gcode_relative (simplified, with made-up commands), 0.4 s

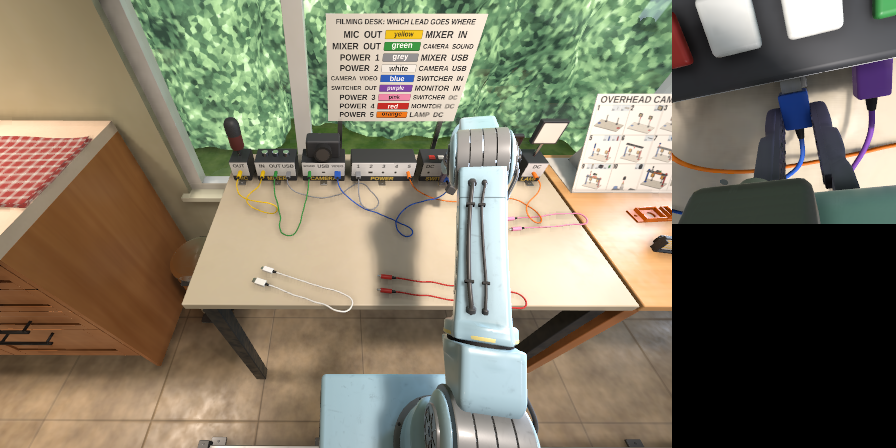R 763 -167 848, 33 0 -94, -1 -100 0, 20. Base. Head 0 49. Camera 18 185 1469, 66 0 -75, 0 -100 0

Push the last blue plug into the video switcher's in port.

G91 G1 X9.0 Y0.8 Z-0.2 A0.0 B0.0 C0.0 S0.0
